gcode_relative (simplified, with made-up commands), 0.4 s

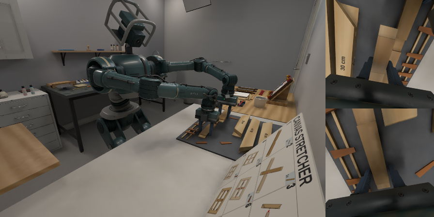R 520 47 23, 0 1 -100, 100 0 0, 45. L 562 215 69, -1 0 -100, -100 -2 1, 35. Base. Camera 757 -660 422, -55 76 -35, 81 59 0

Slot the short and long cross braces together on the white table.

T1 G91 G1 X-0.2 Y0.1 Z-1.2 A0.0 B0.0 C0.5 S4.7
T2 G91 G1 X0.0 Y0.0 Z0.0 A0.0 B0.0 C0.0 S0.4
